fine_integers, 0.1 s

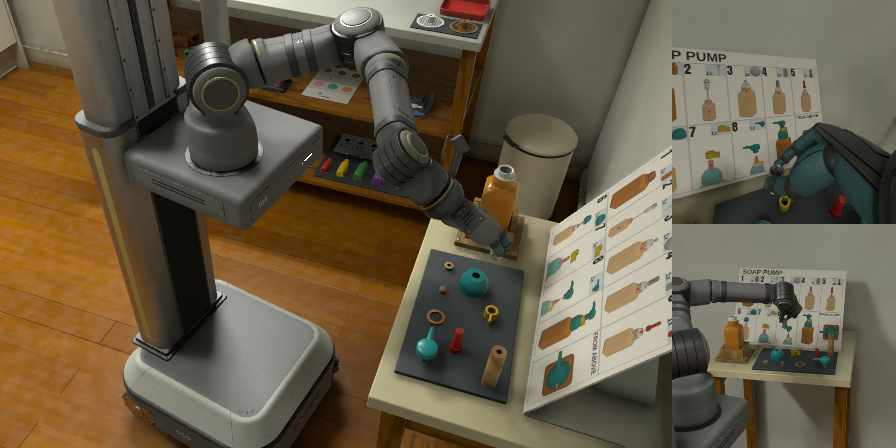R 611 -29 148, 32 54 -77, 86 -51 0, 8, tips 13 23 105, 14 48 106, 6 38 55. Base. Camera 711 -759 812, -34 65 -68, 87 49 3
61096,-2853,14788,-23286,-13297,-8311,768,1293,2258,10491,1401,4812,10625,571,3760,5452,0,0,0

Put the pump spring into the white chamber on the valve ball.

59511,2720,18487,-24635,-11486,-8857,0,1353,3249,10304,1522,3830,10308,573,3771,5437,6,2,0
